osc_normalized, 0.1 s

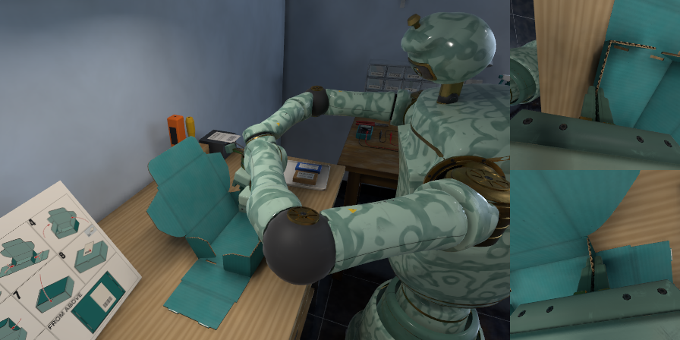R 576 18 49, 26 -3 -96, -13 -99 0, 2. L 465 174 65, 1 0 -100, 99 -13 1, 2. Base. Camera 310 728 576, 26 -83 -49, -95 -30 -1

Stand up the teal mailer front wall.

[-0.023, 0.003, -0.010, -0.012, -0.142, 0.001, 1.00, 0.000, 0.000, 0.000, 0.000, 0.000, 0.000, 1.00, 0.000, 0.000, 0.000]
